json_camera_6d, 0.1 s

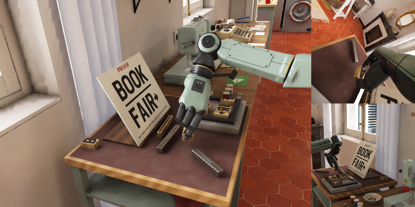R 102 80 789, -23 84 49, -24 44 -87, 28, tips 19 23 148, 20 87 150, 8 55 75, -13 52 68. Base. Camera 484, -6 -90 -44
{"arm": {"position": [0.102, 0.080, 0.789], "rotation": [0.943, 0.319, -0.097, -0.237, 0.436, -0.868], "gripper": 0.028, "thumb": [0.019, 0.023, 0.148], "index": [0.020, 0.087, 0.150], "middle": [0.008, 0.055, 0.075], "ring": [-0.013, 0.052, 0.068]}, "base": [0.000, 0.000, 0.000]}

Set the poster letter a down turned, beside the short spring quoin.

{"arm": {"position": [0.101, 0.081, 0.790], "rotation": [0.944, 0.313, -0.102, -0.239, 0.439, -0.866], "gripper": 0.013, "thumb": [0.020, 0.036, 0.146], "index": [0.022, 0.074, 0.148], "middle": [0.008, 0.055, 0.075], "ring": [-0.013, 0.052, 0.068]}, "base": [0.000, 0.000, 0.000]}
